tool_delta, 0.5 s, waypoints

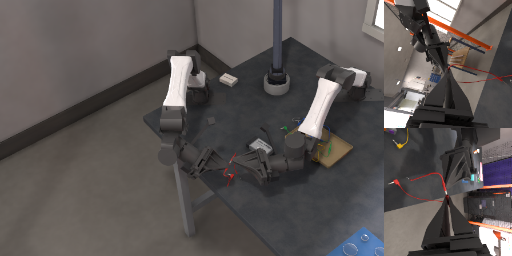R -1 1196 1030, 76 55 -35, 41 -82 -40, 6. L 32 1197 1051, -99 2 -16, -1 98 19, 3. Camera 1343, -6 70 71, 100 9 0

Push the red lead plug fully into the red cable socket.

R503500499500501502494 L500499500500500498497
